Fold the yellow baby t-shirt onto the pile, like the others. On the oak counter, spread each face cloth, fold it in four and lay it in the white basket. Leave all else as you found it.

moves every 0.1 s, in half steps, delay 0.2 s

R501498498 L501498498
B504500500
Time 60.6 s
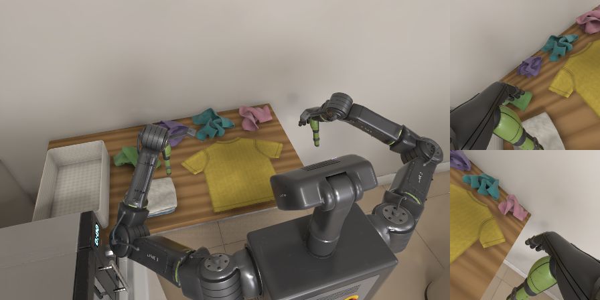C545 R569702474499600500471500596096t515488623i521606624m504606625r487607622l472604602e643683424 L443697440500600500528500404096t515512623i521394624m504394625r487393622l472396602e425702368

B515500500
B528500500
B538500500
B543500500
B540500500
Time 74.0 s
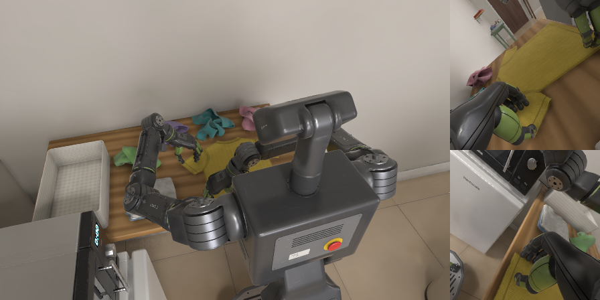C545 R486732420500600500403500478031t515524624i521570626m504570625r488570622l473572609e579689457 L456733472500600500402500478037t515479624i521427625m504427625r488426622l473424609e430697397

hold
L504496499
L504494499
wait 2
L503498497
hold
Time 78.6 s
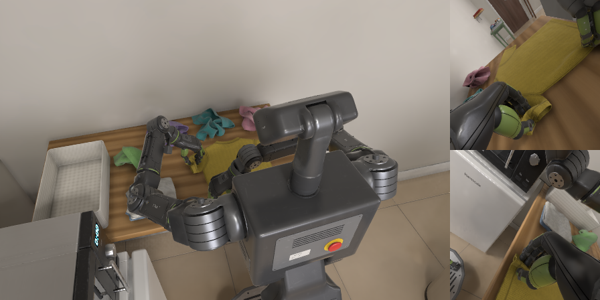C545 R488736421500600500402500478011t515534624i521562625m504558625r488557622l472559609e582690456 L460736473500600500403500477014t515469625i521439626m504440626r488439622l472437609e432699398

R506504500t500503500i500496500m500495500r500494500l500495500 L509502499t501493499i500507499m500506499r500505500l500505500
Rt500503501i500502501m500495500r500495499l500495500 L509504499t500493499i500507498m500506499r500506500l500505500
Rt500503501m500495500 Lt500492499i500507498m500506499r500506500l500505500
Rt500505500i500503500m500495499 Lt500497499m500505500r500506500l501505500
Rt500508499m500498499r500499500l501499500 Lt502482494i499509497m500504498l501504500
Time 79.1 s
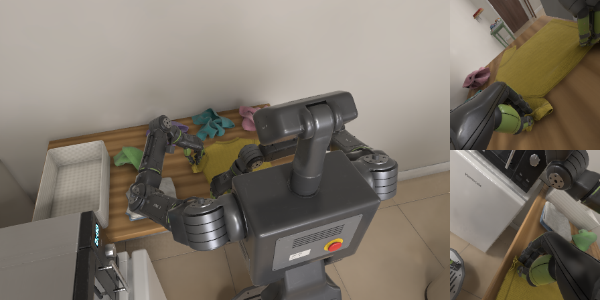C545 R489736422499600500403499478002t515538624i521558625m504551626r487548622l472551609e583690456 L462736474500600501403500477000t515463625i521448626m504449625r488447622l472445609e433699398

Rt500506499i500498500m500497499r500501500l501501500 L503504499t504468486i498516493m501507496
Rt502517494i500491498m501494497 Lt506457477i497522489m501510493
Rt504530485i499484494m501489494 Lm501510494
Rt505539478i499481492m502486493r500499500l500499500
Ri499483492m502486493
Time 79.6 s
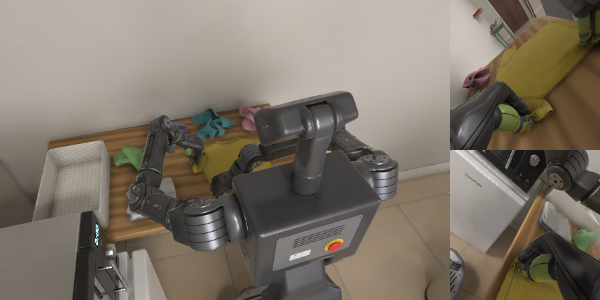C545 R489735422499600500403499478000t515540625i521558625m504551627r487548621l473550609e583690456 L462736474500600500403500477000t513462625i518448626m504450626r487453622l473451609e433699398

hold
hold
hold
R505500497 L505490497
R505494497 L507480498
R505488497 L508474501
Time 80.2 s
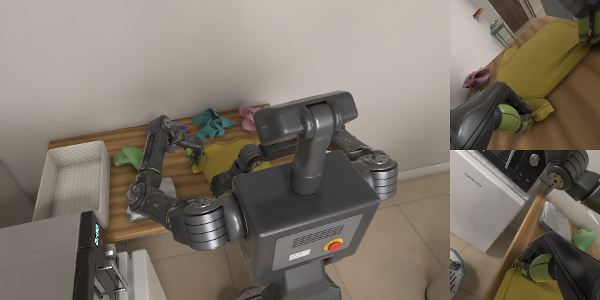C545 R489736422499600500403499478000t515543624i521556625m503550626r487547621l473549609e583690456 L462736474500600501403500477000t514460625i521448626m504450625r488453622l473451609e433699398

R505486497 L510472501
R505486497 L513472500
R506486500501498503500 L513474500
R506486500501500504500 L515476501
R508488501498500506500 L516478501
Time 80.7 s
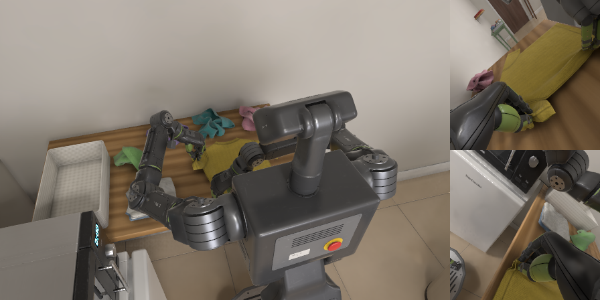C545 R489734422500600500403500478000t515543624i521556625m503550626r487547621l473549609e583689457 L464731474500600500403500478000t514460625i521448626m504450625r488453622l473451609e433698400

R510488501498500508500 L520480502
R510488501498500508500 L522480503
R513488500498500506500 L524482504
R513490500500500506500 L522484503
R509494499 L515488501
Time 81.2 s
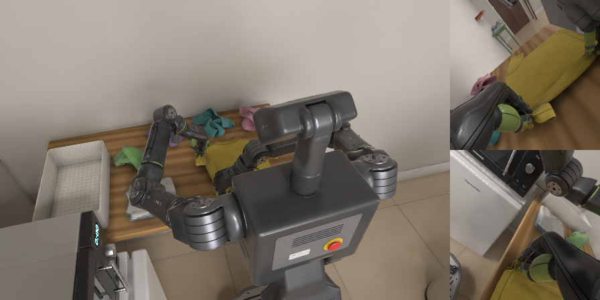C545 R491730422494600499403494477000t515543624i521556625m503550626r487547621l473549609e588689457 L468725475500600500403500478000t514460625i521448626m504450625r488453622l473451609e434696402

R503498497499500502500
R501498498
hold
hold
L503498499
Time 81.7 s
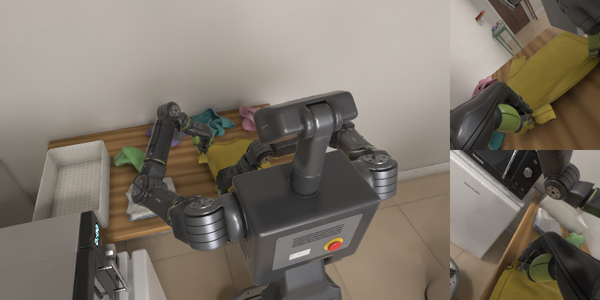C545 R492729422491600498403491477000t515543624i521556625m503550626r487547621l473549609e591689457 L471723476500600500403500478000t514460625i521448626m504450625r488453622l473451609e435696403

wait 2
R507496498499500504500 L514492502499500504500
R509496499497500510500 L528486505498500508500
R513496500498500512500 L534484507498500512500
R513494500499500510500 L534488507498500512500
R511496499497500510500 L534490507497500510500
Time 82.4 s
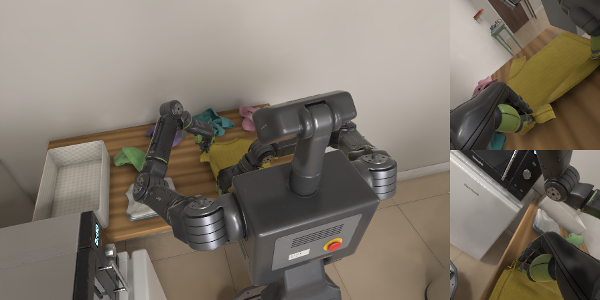C545 R493729423489599498403489478000t515543624i521556625m503550626r487547621l473549609e593690456 L473722476498600500403498478000t514460625i521448626m504450625r488453622l473451609e437695405

R511498499497500510500 L530494504497500510500
R511498499498500512500 L530494505499500510500
R511498499498500512500 L532496506499500510500e517484520
R513500500497500510500 L532502504498500512500
R513500500497500510500 L532504506498500512500
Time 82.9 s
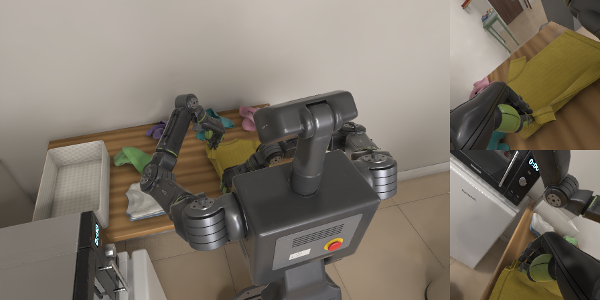C545 R495728423478597495405477478000t515543624i521556625m503550626r487547621l473549609e601693454 L482720479487599497403487478000t514460625i521448626m504450625r488453622l473451609e442692411

R513502498499500510500 L532508506497500510500
R513504498499500510500 L530510505499500510500
R513504500497500510500 L530512505498500512500
R513504500497500510500 L530512505498500512500
R511506499497500510500 L528514505498500512500
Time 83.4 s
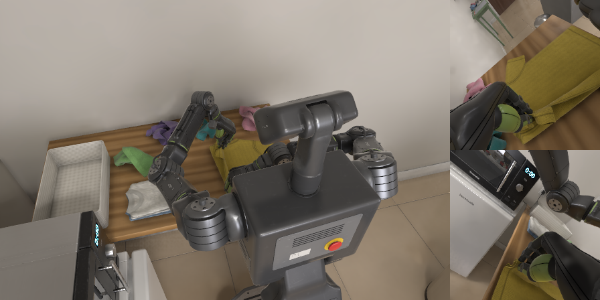C545 R498729423468595493408468479000t515543624i521556625m503550626r487547621l473549609e609695451 L490722481477597495405476478000t514460625i521448626m504450625r488453622l473451609e448690416

R511506499497500510500 L526514504498500512500
R509506499499500508500 L524514504498500512500
R509506499499500508500 L525516502496500511500
R507506498498500508500 L523518501496500511500
R508508501498500506500 L522520503498500512500
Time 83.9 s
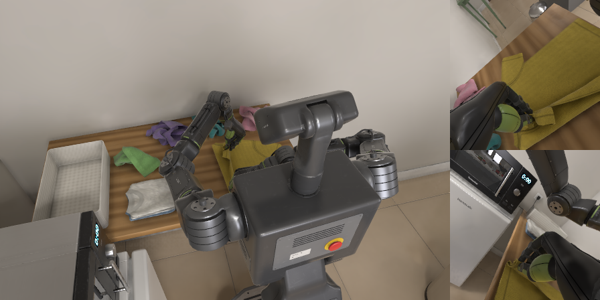C545 R501730424460591491411459480000t515543624i521556625m503550626r487547621l473549609e616696448 L497726483465593492409464479000t514460625i521448626m504450625r488453622l473451609e456688420

R506510500498500506500 L520522502498500512500
R506510500498500506500 L518522502499500510500
L510512501500500506500
R499500496501500503500
R497498495 L499498497
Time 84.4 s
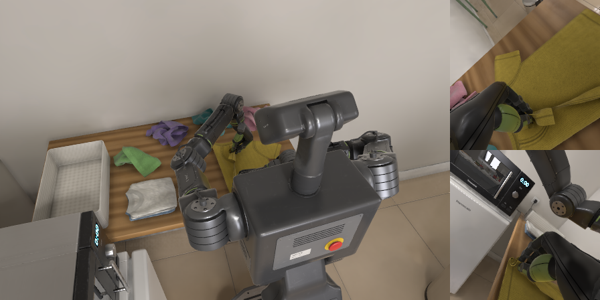C545 R503733425454588489414453480000t515543624i521556625m503550626r487547621l473549609e620696446 L503733484455589490414454480000t514460625i521448626m504450625r488453622l473451609e464687423

hold
hold
hold
R497498495 L499498496
R496500494 L497498495
hold
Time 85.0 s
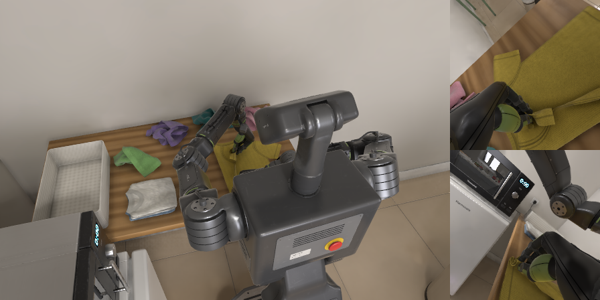C545 R503733425453588490414452480000t515543624i521556625m503550626r487547621l473549609e620696446 L503733484454588490414453480000t514460625i521448626m504450625r488453622l473451609e465687424

L497498497
hold
hold
R499498497501498496500t504533482i499485493m502489494r500501500l499501500 L501498498501500498500t506463481i498520491m501509495r500498500l499499500
R499496497502500494500t502515492i500495497m501500497r499509501l499506500 L501498498501500496500t504481491i499505497m500498498r500492500l499494500
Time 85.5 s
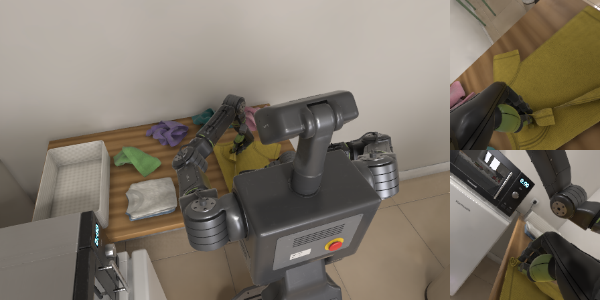C545 R503733424453588490414452480000t515543624i521556625m503550626r487547621l473549609e620697446 L503733484454588490414453480000t514460625i521448626m504450625r488453622l473451609e465688423

R499496497501500492500t500491499i500508500m502512500r499516501l499518501 L501496498501500496500t502506498i500489499m500489499r499483500l499484501
R499498497501500492500t500480500i500513501m501517499r500517500l500520500 L501496498501500496500t501517500i500483500m500485500r500481500l500481500
R499498497502500492500t499477501i500513501m502514499r501511499l501514500 L501496496501500496500t501521501i500483499m500484500l500487500
R499496497502500492500t499486501i500507501m501510500r501509500l501507499 L501498496499500496500t500514501i500490500m500489501r501492500l501493499
R499496497502500492500t500496500 L501498498500500494500t500504500i500497500r500496500l501495500
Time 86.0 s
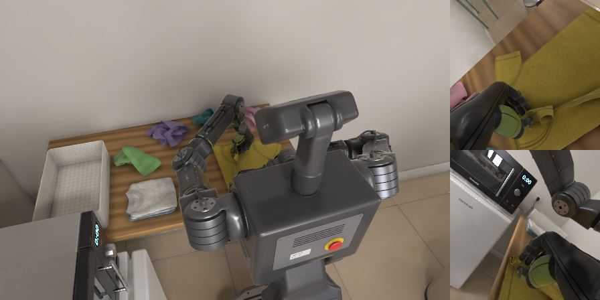C545 R503733424459591490412458480018t516532624i521566625m503564625r487564622l472568610e618696447 L504733484457590490413456480018t515469624i521435626m504437625r487435622l472434610e464688423

R501498498502500492500m500502500r500503500l500502500 L501498498502500494500m500499500
R501498498502500492500l500501500 L501496498t500499500i500501500l500498500
R499498497502500492500 L503496499501500496500t500499500
R499498497502500492500t500500501 L503496499502500494500
R500496500502500494500
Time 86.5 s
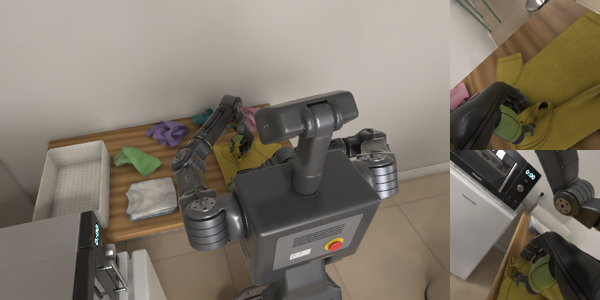C545 R503733424466594492409465479032t515523624i521570626m504570625r487570622l472572609e616695448 L504733484461592491411460480032t515477624i521430626m504430625r487429622l472428609e463689422

R498496499501500496500 L501498496501500498500
R499498497
L499496497
hold
hold
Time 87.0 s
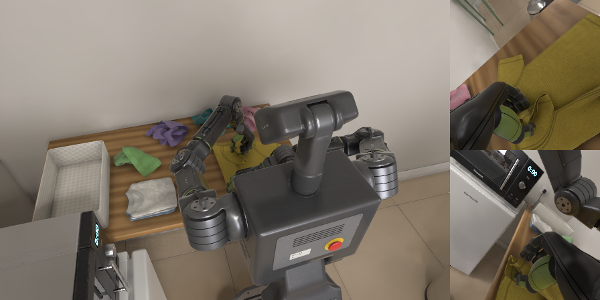C545 R503733425469595493408468478032t515523625i521570626m504570625r487570622l472572609e614695450 L505733484463593492410462479031t515476624i521430625m504430625r487429622l472428609e463690422

hold
hold
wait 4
R497498497502500488500 L499498497504500487500
R493498496505500477500 L497498497506500475500
R490498497509500471500 L491498495505500470500
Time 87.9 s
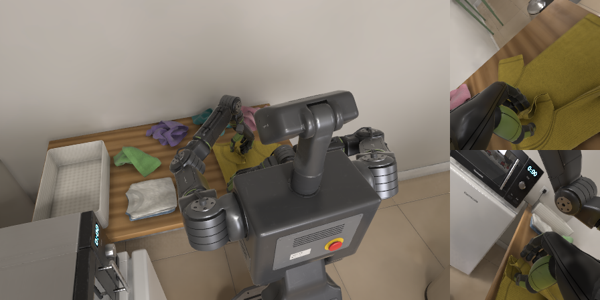C545 R504733425470595493407470478032t515523625i521570626m504570625r487570622l472572609e614695450 L505733484464593492409463479031t515476624i521430625m504430625r487429622l472428609e463689422

R492498498507500471500e445472526 L493498496507500471500
R495498496507500473500 L497500495507500471500
R495498496507500473500 L499500496507500471500
R495498496507500471500 L499500496507500471500
R497498497507500473500 L501500498507500473500
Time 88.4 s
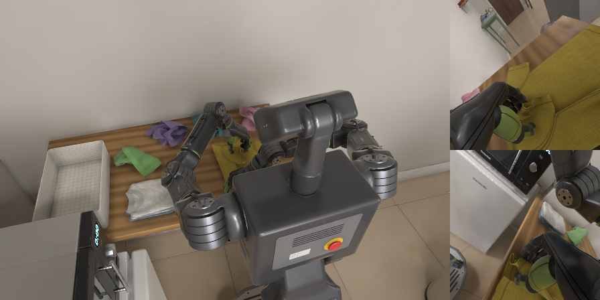C545 R503733424496600499403496477032t515523625i521570626m504570625r487570622l472572609e601689456 L505733484491600498403491478031t515476624i521430625m504430625r487429622l472428609e456696416

R503500499506500481500 L507500498504500480500
R510500501504500489500 L517502499502500488500
R520502502502500494500 L525502502502500492500
R528502505501500496500 L529502501502500494500
R528500505 L529500501501500496500
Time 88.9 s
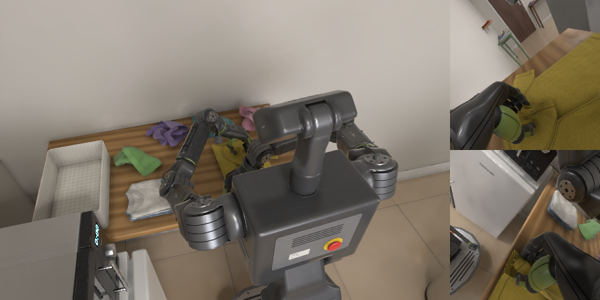C545 R504734425515599504404515477032t515523625i521570626m504570625r487570622l472572609e590684459 L508734484511599502403511478031t515476624i521430625m504430625r487429622l472428609e454702412

R527498502 L529498501501500498500
R525498502 L527498502
R522498503 L525496502
R518498504 L523496501
R516498503499500502500 L518496502
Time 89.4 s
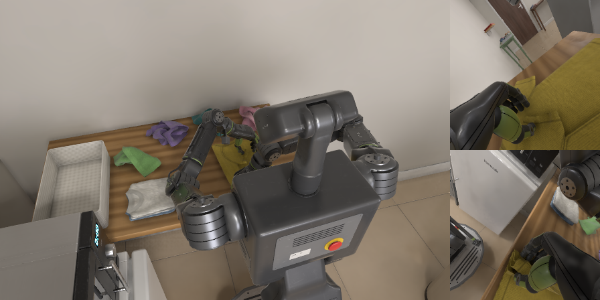C545 R511734426516599504404517477032t515523625i521570626m504570625r487570622l472572609e596683458 L516734485513599503403514478031t515476624i521430625m504430625r487429622l472428609e458703413

R513492500 L515492501499500502500
R512488502499500504500 L513488500499500504500
R510482501 L513484500499500504500
R510478501499500504500 L510480501501500504500
R508474501499500504500 L508474501501500504500
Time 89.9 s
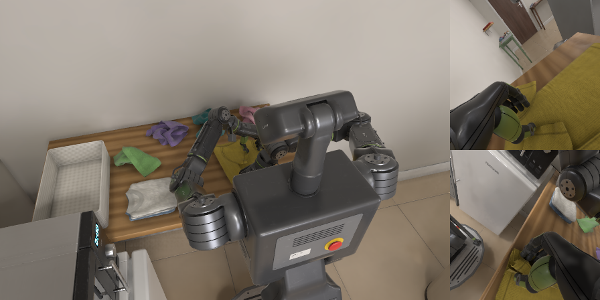C545 R515732428514599504404514477032t515523625i521570626m504570625r487570622l472572609e602683458 L520732486511599502403512478031t515476624i521430625m504430625r487429622l472428609e461702415

R506472502499500504500 L509470499499500504500
R504468499499500504500 L507466498499500504500
R503468499 L503466499499500504500
R501480498499500502500 L501478498
hold
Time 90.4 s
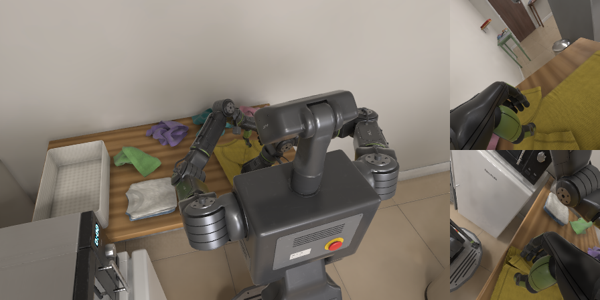C545 R517725428510599502403510477032t515523625i521570626m504570625r487570622l472572609e607679458 L522725487507600502403508478031t515476624i521430625m504430625r487429622l472428609e463698418

R499498497
hold
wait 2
R522498505501512503500t500504499i500498499r500497500l500496500 L514498509499496502500t500497500i500502500r500502500l500502500
R542498514501522504500t501513497i500493498m500498499 L527498519499494504500t501491498i500505499m500502500
R551500517500526506500t500505499i500498500m499500500e571494475 L535498522501494504500t500497499i500502499m500501500
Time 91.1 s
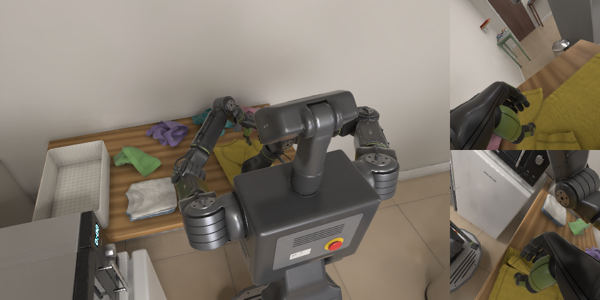C545 R518723429509600502403509478032t515524625i521570626m504570625r487570622l472572609e607678458 L523724487507600501403507477031t515476624i521430625m504430625r487429622l472428609e463696419

R549500516500526506500t501512497i500494499m500497499r500499500 L533498521501492504500t501492498i500505499m500503500e525470521
R544498512501526504500t499495502i500500501m500497501 L529498520499492504500t500501500i500500501m500499500e519464519
R541498511501526504500t500503500i500498500m500499500 L525498519499492502500t500496500i500502500m500501500e520466517
R536498512501526504500t499493502i500502501m500499501 L525500514499492502500t499506502i500497501m500500501e520470515
R537498510500526506500 L524502512501494504500e523472514
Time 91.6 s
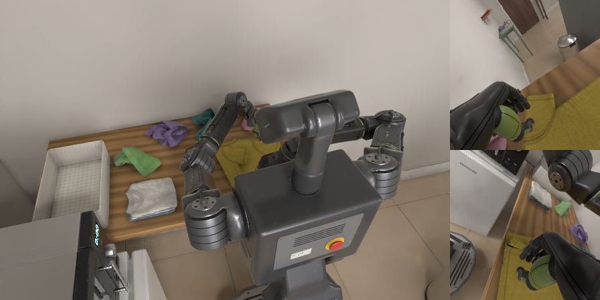C545 R531724433504600501400504503019t516532623i521565625m504567625r488567622l472568609e625677451 L532724494503600500404503471021t516469623i521435625m504432625r487431622l472429609e470690424

R535498509500526506500 L522504509501494504500e523478512
R530500510499522504500 L523504507t500502500e525484508
R517500507499514502500 L521512507500498500500e525486506
R504500501 L518518504e523488505
R499500497501500498500 L508512502
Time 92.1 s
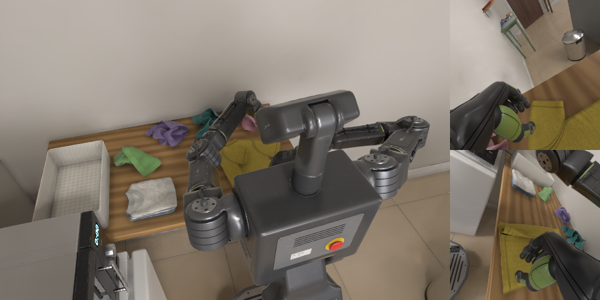C545 R540724437499600500403499524023t515528625i521566625m504567625r488567622l472568609e639676442 L538725497500600500406500466027t515474625i521432626m504432626r487431622l472429609e476683427

R497498497
hold
hold
R499498497
hold
hold
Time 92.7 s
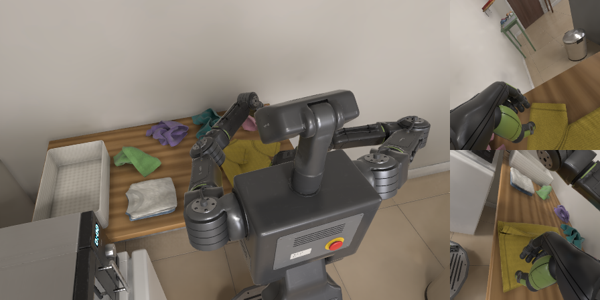C545 R540724437500600500403500526023t515528625i521566625m504566625r488567622l472568609e639676441 L540728498500600500406500466027t515474624i521432626m504432626r487431622l472429609e479682427

R498498499
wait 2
L499498496
hold
R503502499 L499500496
R507510498500498500500 L499504496
R511514499500496500500 L502508494e500496500
